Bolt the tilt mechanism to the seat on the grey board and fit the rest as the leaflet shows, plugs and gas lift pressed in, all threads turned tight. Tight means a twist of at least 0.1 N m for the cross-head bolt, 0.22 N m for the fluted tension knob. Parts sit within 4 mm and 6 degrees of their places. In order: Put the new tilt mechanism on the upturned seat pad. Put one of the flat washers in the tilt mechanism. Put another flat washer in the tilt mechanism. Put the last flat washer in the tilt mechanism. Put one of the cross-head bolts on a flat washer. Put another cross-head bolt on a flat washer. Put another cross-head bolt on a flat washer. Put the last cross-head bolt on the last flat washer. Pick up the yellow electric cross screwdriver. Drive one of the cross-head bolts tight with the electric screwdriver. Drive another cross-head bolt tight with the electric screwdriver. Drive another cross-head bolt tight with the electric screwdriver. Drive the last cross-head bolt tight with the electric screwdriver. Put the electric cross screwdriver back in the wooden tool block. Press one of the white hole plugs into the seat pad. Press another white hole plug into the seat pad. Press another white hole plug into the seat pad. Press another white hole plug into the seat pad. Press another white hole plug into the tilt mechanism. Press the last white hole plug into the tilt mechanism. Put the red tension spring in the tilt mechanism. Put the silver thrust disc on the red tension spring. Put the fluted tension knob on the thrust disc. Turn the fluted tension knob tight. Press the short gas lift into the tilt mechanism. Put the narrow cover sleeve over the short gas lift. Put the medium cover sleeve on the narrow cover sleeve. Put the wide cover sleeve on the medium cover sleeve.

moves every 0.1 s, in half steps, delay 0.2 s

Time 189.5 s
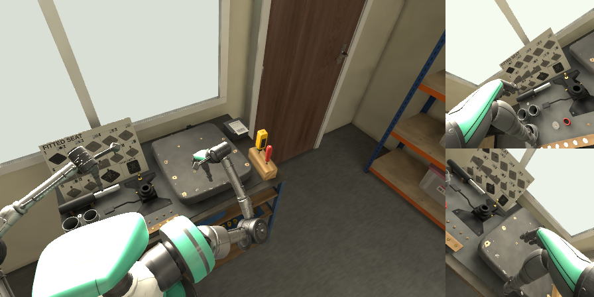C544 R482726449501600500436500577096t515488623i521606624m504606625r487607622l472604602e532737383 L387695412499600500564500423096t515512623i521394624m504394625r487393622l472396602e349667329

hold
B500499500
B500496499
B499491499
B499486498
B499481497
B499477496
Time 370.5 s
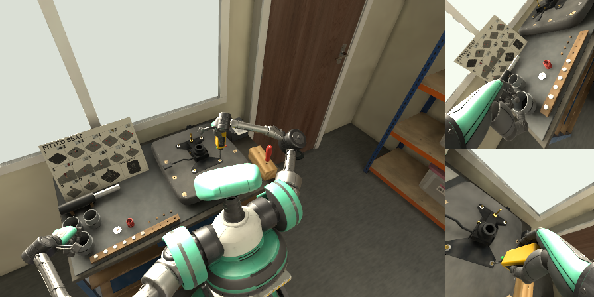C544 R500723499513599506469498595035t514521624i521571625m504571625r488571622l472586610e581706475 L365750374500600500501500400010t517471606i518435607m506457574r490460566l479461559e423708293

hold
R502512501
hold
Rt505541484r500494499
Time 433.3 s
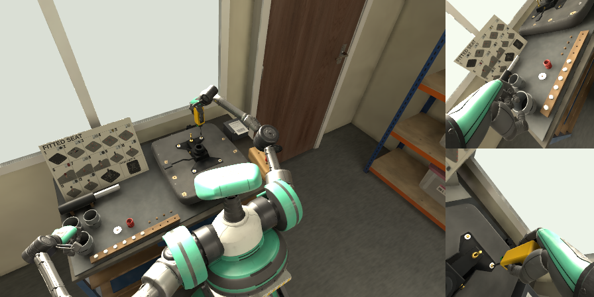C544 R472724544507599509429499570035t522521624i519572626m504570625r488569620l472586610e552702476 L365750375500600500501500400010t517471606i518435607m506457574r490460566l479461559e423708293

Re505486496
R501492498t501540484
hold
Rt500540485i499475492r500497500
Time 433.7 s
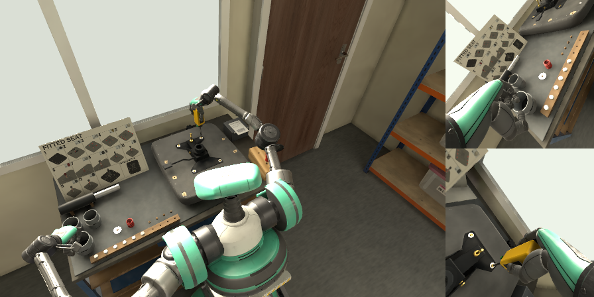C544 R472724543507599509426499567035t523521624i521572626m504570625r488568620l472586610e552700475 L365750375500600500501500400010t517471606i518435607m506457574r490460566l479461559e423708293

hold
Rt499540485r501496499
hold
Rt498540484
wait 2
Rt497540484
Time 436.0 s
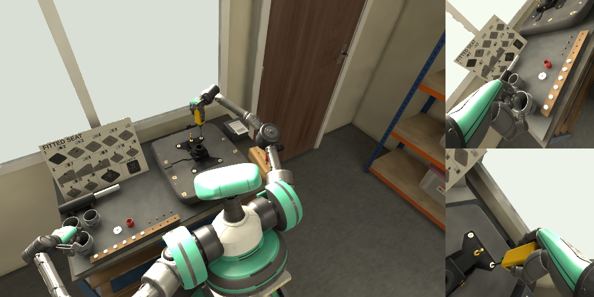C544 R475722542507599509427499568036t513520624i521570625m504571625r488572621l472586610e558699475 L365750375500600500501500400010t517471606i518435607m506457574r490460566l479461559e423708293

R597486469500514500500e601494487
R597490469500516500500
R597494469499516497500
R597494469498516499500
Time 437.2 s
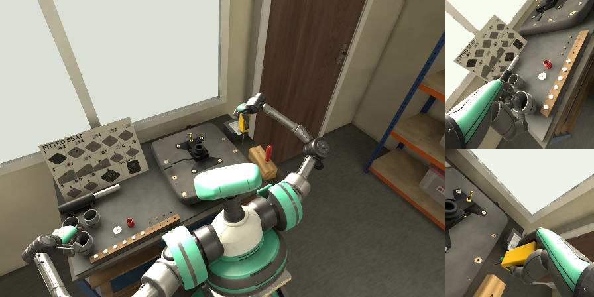C544 R538719522509599508455497589036t514520624i521571625m504571625r488572621l472586610e611710459 L365750375500600500501500400010t517471606i518435607m506457574r490460566l479461559e423708293

R567518478499508497500
R542520486
R519514494500502500500
hold
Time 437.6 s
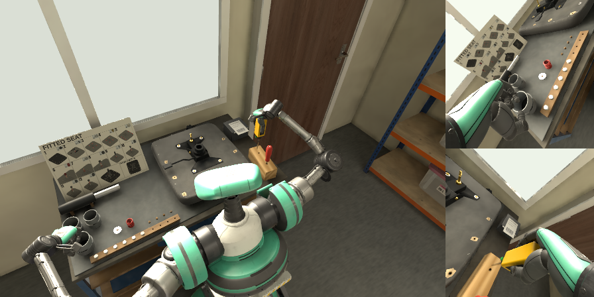C544 R553723518510599508461497592036t514520624i521571625m504571625r488572621l472586610e620718451 L365750375500600500501500400010t517471606i518435607m506457574r490460566l479461559e423708293

R501498498498500499500
hold
R500496500
hold
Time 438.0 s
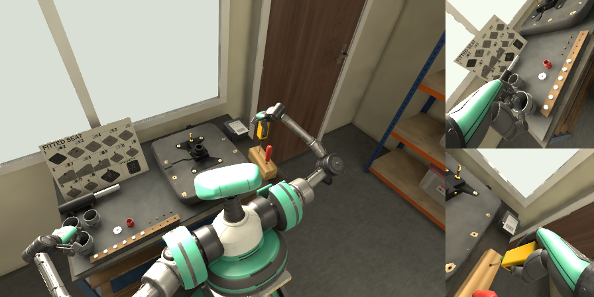C544 R554725517510599507461497592036t514520624i521571625m504571625r488572621l472586610e620718450 L365750375500600500501500400010t517471606i518435607m506457574r490460566l479461559e423708293

R498502499503500499500
R497506496504500500500
R499508497
R501508498t504541484
R500510500
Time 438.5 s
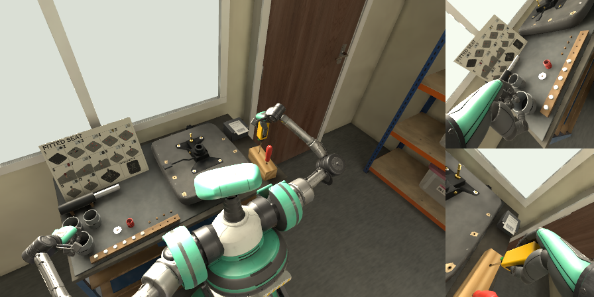C544 R554726517510599509461496592036t514520624i521571625m504571625r488572621l472586610e621719449 L365750375500600500501500400010t517471606i518435607m506457574r490460566l479461559e423708293

R500508500
R500504500
hold
hold
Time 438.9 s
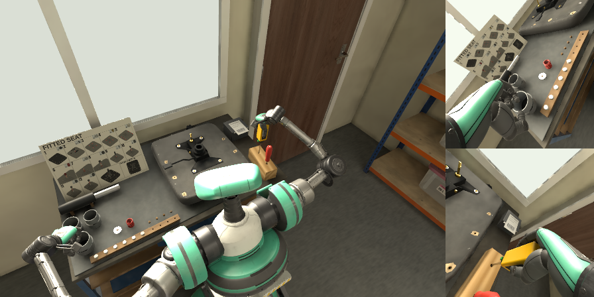C544 R554728517510599509461496592036t515520624i521571625m504571625r488571621l472586610e621720449 L365750375500600500501500400010t517471606i518435607m506457574r490460566l479461559e423708293

hold
R499516497
R499536497
R501548498
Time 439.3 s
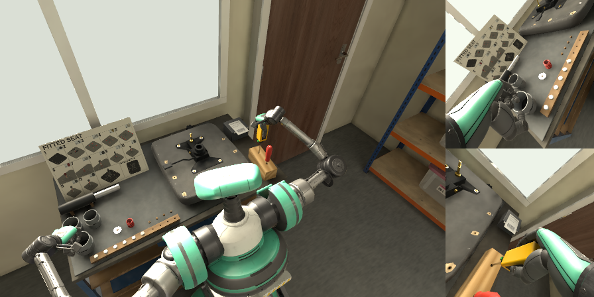C544 R554730517510599509461496592036t515520624i521571625m504571625r488571621l472586610e622720448 L365750375500600500501500400010t517471606i518435607m506457574r490460566l479461559e423708293

R501548498
R499540497
R499528497
R501514498
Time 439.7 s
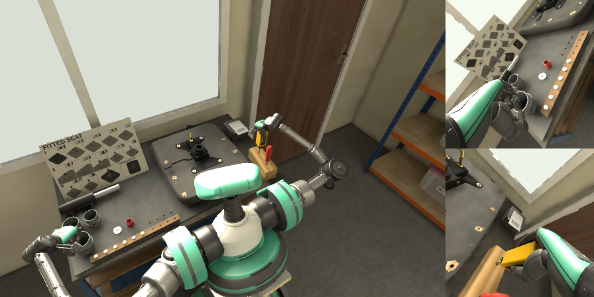C544 R554740517511599509461496592036t515520624i521571625m504571625r488571621l472586610e624723445 L365750375500600500501500400010t517471606i518435607m506457574r490460566l479461559e423708293

hold
hold
R498500499t502532490i500483496m500490497r500495499
Rt500511498i500494499m500496499r500498500
Rt500499500i500501500m500501500r500501500l500501500
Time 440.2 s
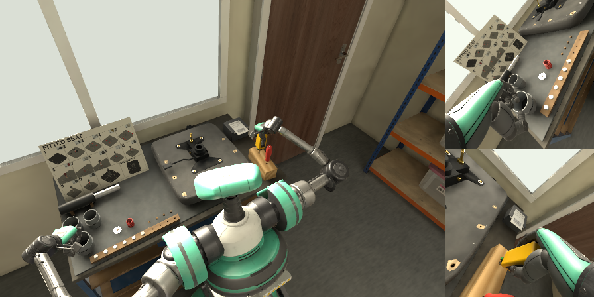C544 R554742517511599509461496592036t515520624i521571625m504571625r488571621l472586610e624724445 L365750375500600500501500400010t517471606i518435607m506457574r490460566l479461559e423708293

R501496498m500501500r500502500l500502500
Rt500499500i500502500m500502500r500502500l500502500
Rt500499500i500502500m500502500r500503500l500502499
Rt500495500i500505500m500505500r500505500l500505498
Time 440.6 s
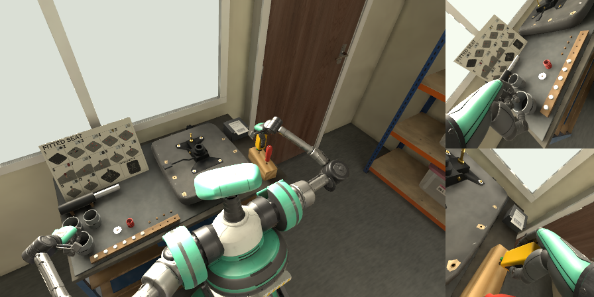C544 R554742517511599509461496592041t515517625i521573626m504573626r488573622l472588610e624724445 L365750375500600500501500400010t517471606i518435607m506457574r490460566l479461559e423708293

Rt500494500i500507500m500507500r500507500l500507498
Rt500497500i500505500m500504500r500505500l500507498
Ri500502500r500502500l500503499
Rt500501500l500499501
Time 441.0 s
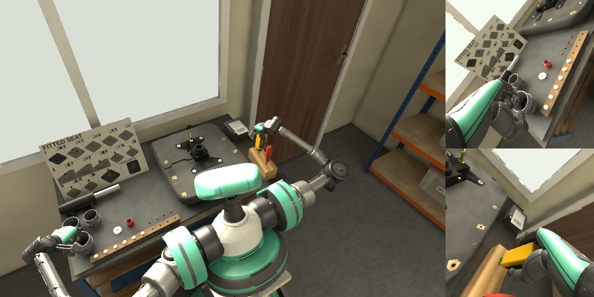C544 R554742517511599509461496592052t515513625i521579626m504580626r488580622l472593608e624724445 L365750375500600500501500400010t517471606i518435607m506457574r490460566l479461559e423708293

Rt500501500l500497501
Rl500497501
Rl500497501
hold
R500494500t500498500i500503500m500503500r500503500
R500474500l500498500
R500450500l500497500
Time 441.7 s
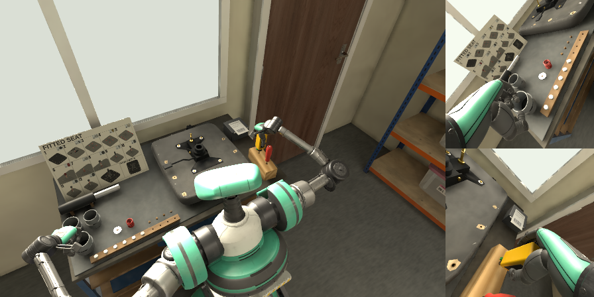C544 R554742517511599509461496592051t515514625i521580626m504580626r488580622l472589609e624723445 L365750375500600500501500400010t517471606i518435607m506457574r490460566l479461559e423708293

R502428501l499500500
R500416500l500498500
R500426500
R500448500
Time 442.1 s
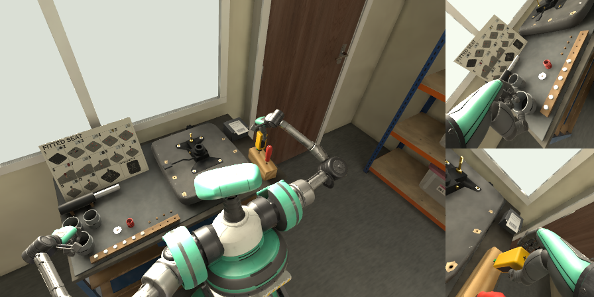C544 R554728517510599509461496592055t515512625i521582626m504582626r487583622l472587609e621720449 L365750375500600500501500400010t517471606i518435607m506457574r490460566l479461559e423708293

R500474500
R500490500
hold
hold
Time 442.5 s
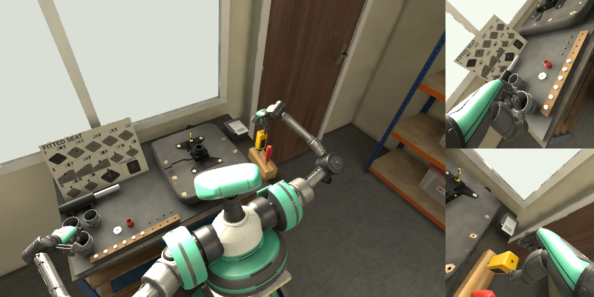C544 R554721517510599509461496592055t515512625i521582626m504582626r487583622l472585609e619717451 L365750375500600500501500400010t517471606i518435607m506457574r490460566l479461559e423708293

R501492498503500499500 L501492498
R502476496e502482496 L501476498502500501500e500482496
R502460496502500501500e503464495 L501460498e499466493
R501454498e500456496 L502454496e495458493
R500466500e498464499 L501466498e493458496
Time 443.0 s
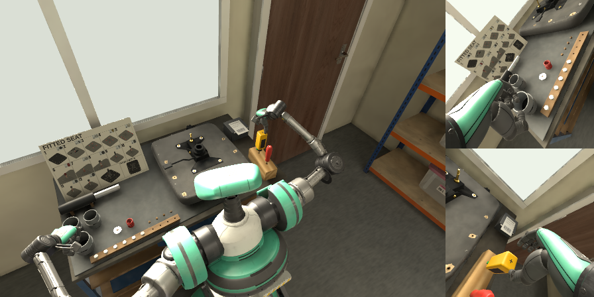C544 R554717517511599510461495592055t515512625i521582626m504582626r487583622l472585609e619713451 L365746375499600501501501400010t517471606i518435607m506457574r490460566l479461559e423704292

R498484504498500499500e497478501 L499482502498500499500e494462499
R497502505e494502506 L498498504e495480502
L498504504
L499502502
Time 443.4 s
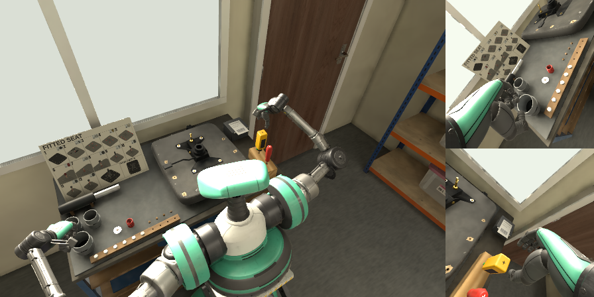C544 R554710517511599510461495592055t515512625i521582626m504582626r487583622l472585609e619709451 L366740374499600500501500400010t517471606i518435607m506457574r490460566l479461559e422697291

hold
hold
B500498500
B500491500
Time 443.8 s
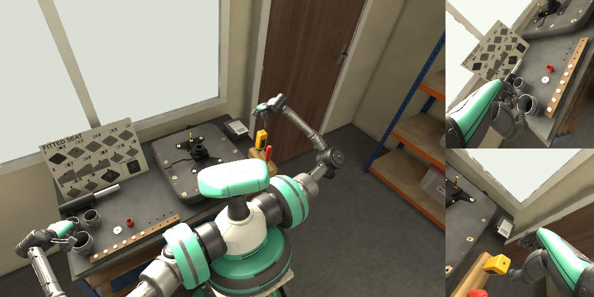C544 R554711517511599510461495592055t515512625i521582626m504582626r487583622l472585609e619710451 L365740375499600500501500400010t517471606i518435607m506457574r490460566l479461559e422697292

B500481500
B500469500
B501458500
B501450500
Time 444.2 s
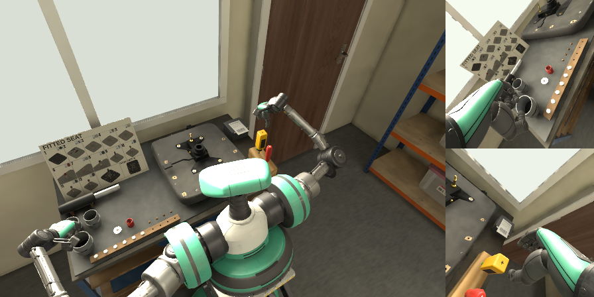C544 R558711519511599510461495592055t515512625i521582626m504582626r487583622l472585609e625710455 L369741377500600500501500400010t517471606i518435607m506457574r490460566l479461559e428697295

B501445501
B501442501
B501442500
B501443500
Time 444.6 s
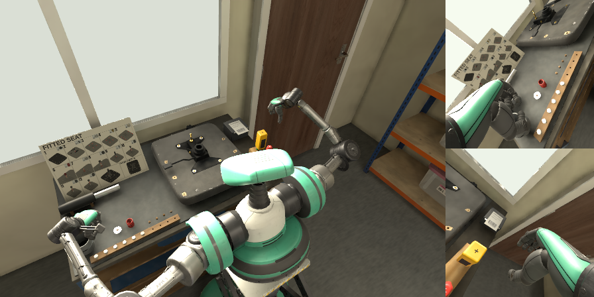C544 R577711532511599510461495592055t515512625i521582626m504582626r487583622l472585609e645710468 L389740389499600500501500400010t517471606i518435607m506457574r490460566l479461559e448697308

B501447500
B500453500
B500462500
R496496495500500500500 B500472500
